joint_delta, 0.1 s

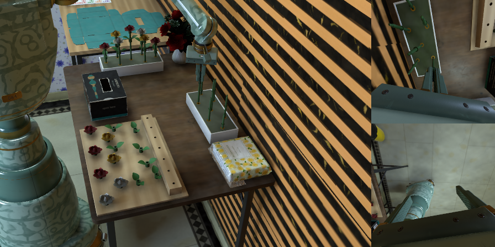R joints 64 67 -62 126 120 -118 95, 367 -298 283, 0 0 -100, 0 -100 0, 110. L joints 77 100 -106 86 114 -68 -35, 243 648 168, -2 0 -100, -62 -78 1, 6. Torso joints 400. Base. Camera 1339 -183 1040, -64 45 -62, 55 83 4

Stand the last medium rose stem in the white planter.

R500500500500500500500500 L495492490493499518492494 B500500500
